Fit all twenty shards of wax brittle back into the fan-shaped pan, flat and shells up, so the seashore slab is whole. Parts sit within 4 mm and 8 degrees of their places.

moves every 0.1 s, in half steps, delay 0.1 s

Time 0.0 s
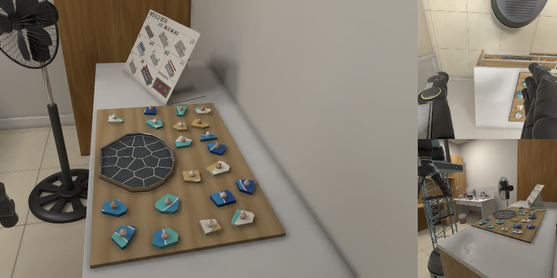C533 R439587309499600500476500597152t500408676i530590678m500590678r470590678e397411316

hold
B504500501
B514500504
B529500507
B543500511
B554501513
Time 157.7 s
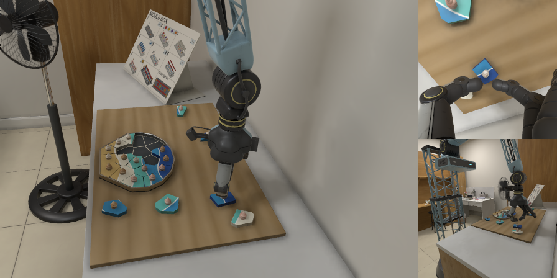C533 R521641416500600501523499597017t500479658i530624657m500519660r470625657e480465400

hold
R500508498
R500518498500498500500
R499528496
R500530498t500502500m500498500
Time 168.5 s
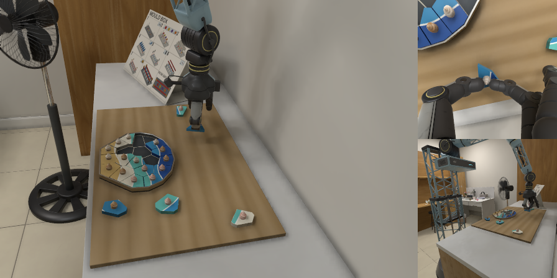C533 R498638486500600501514499599008t500482658i530611667m500513660r470611667e457467450

R409498482498588500500
R408500480500586500500
R411498483500584500500
R421500481498574502500
R434500487498562502500
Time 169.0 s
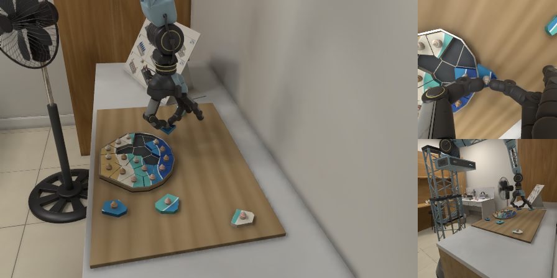C533 R475638482501600501579499561008t500482658i530611667m500513660r470611667e445459461

R451502490500546500500
R464506495500532500500
R481514496500518500500
R489522498500508502500
R498524498
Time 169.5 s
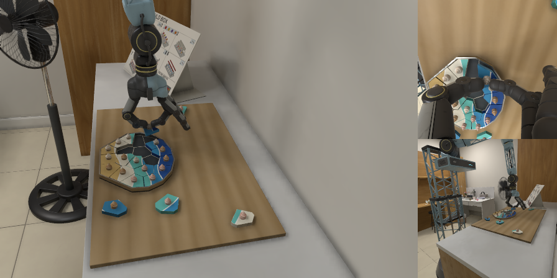C533 R463639479501600500596499526008t500482658i530611667m500513660r470611667e440458465

R500520500
R500514498500500500500
hold
hold
hold
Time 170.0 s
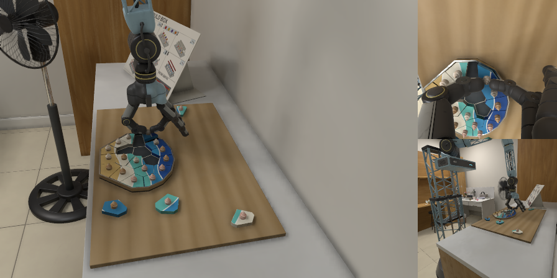C533 R462644479500600500597500525008t500482658i530611667m500513660r470611667e441462465

hold
hold
R502500498500502498500
R501502496
R499504496
R500508498
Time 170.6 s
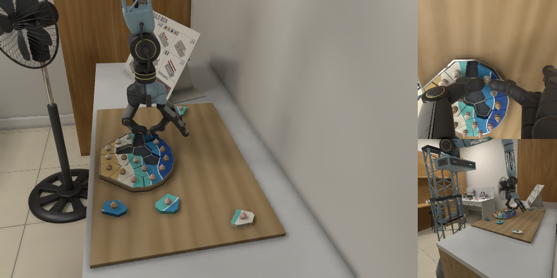C533 R463644479501600500597499525008t500482658i530611667m500513660r470611667e441462466

R502510500
R502510500t500502498m500498499r500499500
R504510499
R504510499
hold
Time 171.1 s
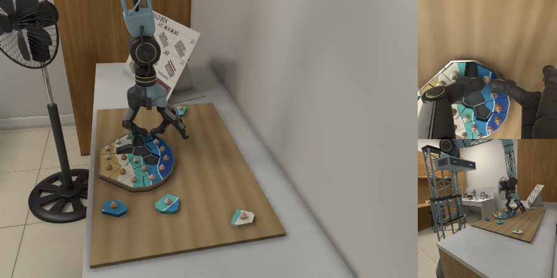C533 R463646479501600500597499525008t500482658i530611667m500514660r470610668e442465466

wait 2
Rt500501500m500499500
Rt500499500m500499500
Rm500501500
hold
Rt500499500m500502500
Ri500502498m500503500r500503498
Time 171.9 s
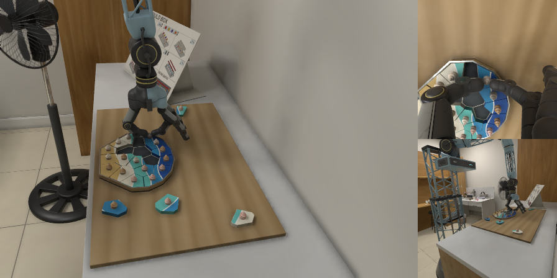C533 R463647479501600500597499525010t500482657i530611667m500515660r470610668e442465466

Rt500498500i500508494m500504500r500508495
R500498500t500497500i500510492m500504500r500509494
R500492500i500509493r500509494
R500484500i500506495r500507494
R499476496i500504497r500505496
R498470490i500503498r500502498
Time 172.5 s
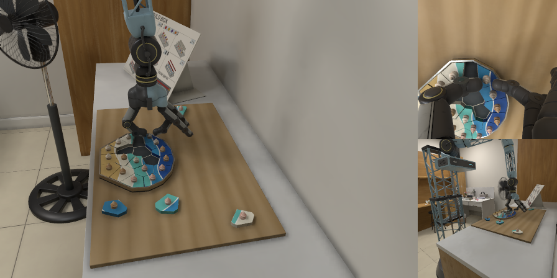C533 R464646479501600500597499525017t500479657i530622659m500519660r470622659e442464465

R496470472498502500500r500504496
R495476446r500503497
R491486414500502502500r500503497
R488494388502504502500r500504496
R484500371
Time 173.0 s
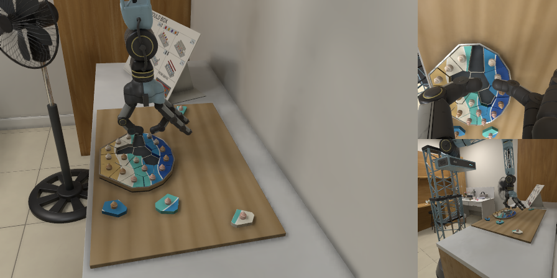C533 R462639469501600500597499524017t500479657i530625657m500519660r470622660e446457459

R483500367500504500500
R482498369r500503497
R484500369500504502500e573502377
R483500367500504502500e570506370
R485500364500504502500e561508367
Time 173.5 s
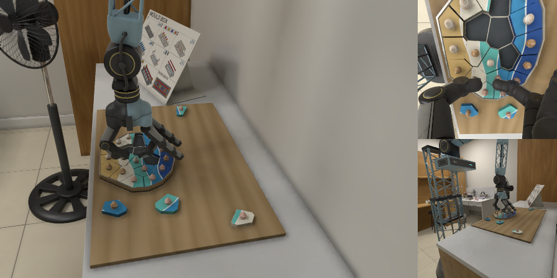C533 R459639436501600501598499521017t500479657i530625657m500519660r470621660e466455431

R483500377500504500500r500503497e549510378
R484504393500504500500e539516388
R489506416
R492508442r500503497
R496506468
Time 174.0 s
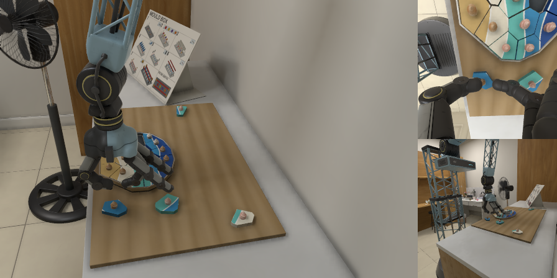C533 R455640407501600501598499518017t500479657i530625657m500519660r470620661e478458401

hold
R502500498500502500500r500503497
hold
R500500500r500503497
R500506498r500503497
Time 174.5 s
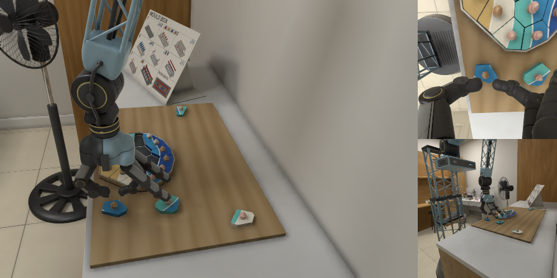C533 R455641402501600501599499517017t500479657i530625657m500519660r470618663e479459396

R499514496498500500500
R499524494
R497530496
R497528496t500503501m500496500r500509492
R500522498t500505501m500495500
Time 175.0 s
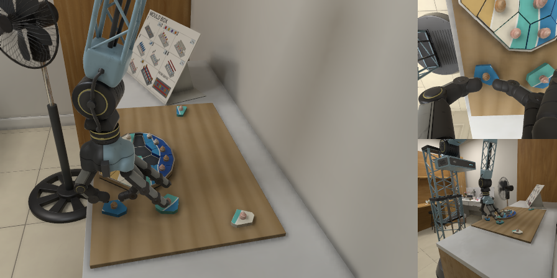C533 R455645402500600500599500517017t500479657i530625657m500519660r470615665e480464397

R500514498m500495500
R500506500t500504500m500495500
Rt500504500m500495500
Rt500500499m500498499
Rt500501498i500497502m500497497r500502498
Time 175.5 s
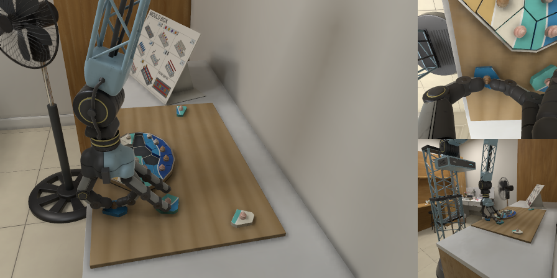C533 R455648401500600500599499517008t500483659i530625657m500514661r470620661e481467397

Ri500495504r500499500
Rt500503498i500495504m500496498r500499501
R500496500t500503499i500492506r500499500
R500492500
R500482500i500493505r500501499
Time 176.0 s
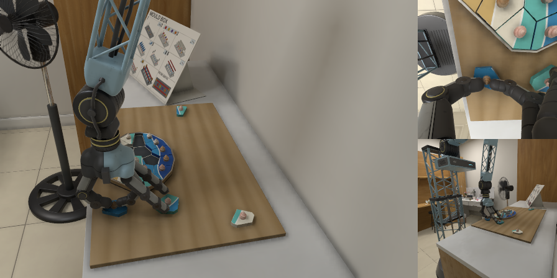C533 R455648401500600500599499517008t500482658i530619662m500514660r470616664e481467397

R500472500
R502464508500504500500
R507464523500512502500
R513468546500522502500i500498501
R520478567500532500500
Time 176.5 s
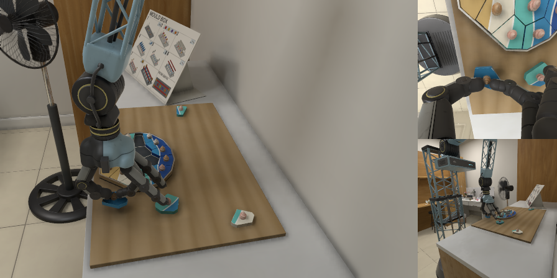C533 R455641403500600501599500513008t500482658i530612667m500514660r470613667e479459398

R526486589500544500500
R530494606498554500500
R534498616498558500500
R534500618500558500500
R532500610500554498500
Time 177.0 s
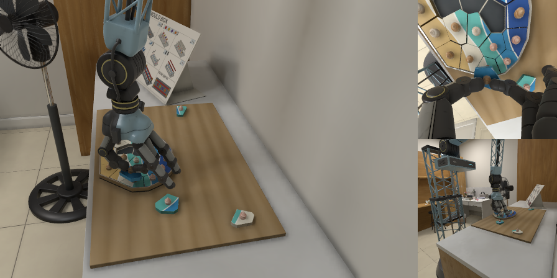C533 R462638426500600500596500473008t500482658i530610668m500514660r470613666e472454418

R529500594500546498500
R522500577500536498500
R515502556502528498500
R511508534502518498500
R507518515500510500500
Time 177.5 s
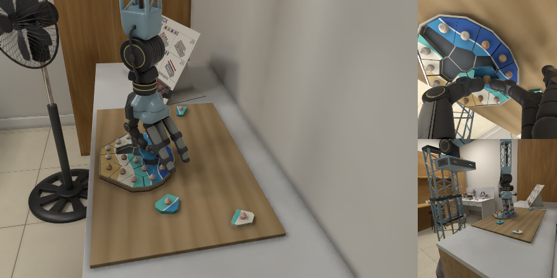C533 R468638449500600500579500439008t500482658i530610668m500514660r470613666e458454443

R502524508
R501524504
R500518498
R502508498
R500502500
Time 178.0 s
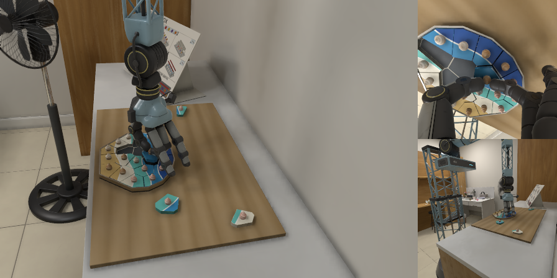C533 R469643452500600500576500436008t500482658i530610668m500514660r470613666e458460446

hold
hold
R500500498
R498502498
R498504500
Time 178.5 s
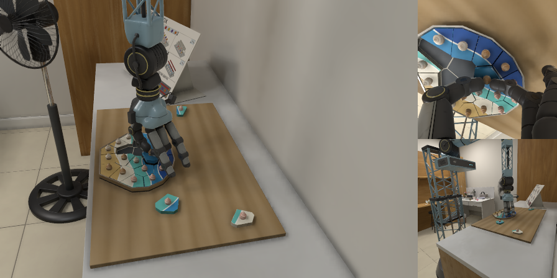C533 R469644452500600500577500436008t500482658i530610668m500514660r470613666e458460446

R498508500
R500510500
R500510498500502502500
R500510498
R500510498500500500500
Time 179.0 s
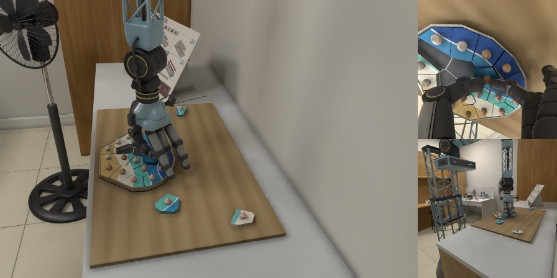C533 R468646452500600500576500435008t500482658i530610668m500514660r470613666e459462446

R502508498
hold
R500500500
hold
hold
